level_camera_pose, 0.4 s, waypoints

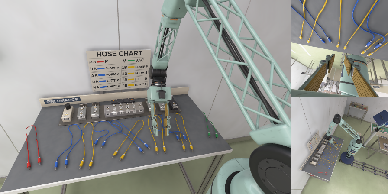R 117 612 585, 8 68 -73, 98 9 19, 45. Base. Camera 721, 3 56 83, 100 -5 0
R529653396508568427598509519045 B500500500

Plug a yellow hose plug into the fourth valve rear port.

R525660395508565424599500511045
